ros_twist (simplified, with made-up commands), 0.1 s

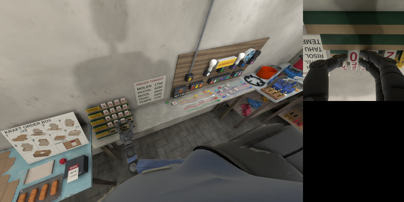R 628 43 101, 100 1 5, -1 100 6, 33, tips 0 -28 176, 15 27 177, -15 27 178. Base. Head -21 49. Camera 126 -31 885, 62 -23 -75, -36 -93 0

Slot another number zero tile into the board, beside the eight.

twist: {linear: {x: -0.048, y: -0.017, z: 0.010}, angular: {x: 0.00, y: 0.00, z: 0.00}}
gripper: {position: 0.032}
thumb: {thumb_x: 0.000, thumb_y: 0.000, thumb_z: 0.000}
index: {index_x: 0.000, index_y: 0.000, index_z: 0.000}
middle: {middle_x: 0.000, middle_y: 0.000, middle_z: 0.000}
cmd_vel: {linear: {x: 0.000, y: 0.000}, angular: {z: 0.00}}
head: {pan: 0.00, tilt: 0.00}
